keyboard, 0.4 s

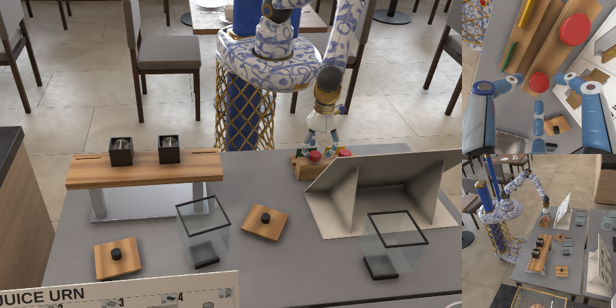R 296 778 1026, 1 100 0, 13 0 -99, 58, tips 0 -37 147, 32 19 147, -32 18 146. Base. Camera 891, 2 62 79, 100 -3 0

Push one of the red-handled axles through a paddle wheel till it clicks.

> a1 f15 s1
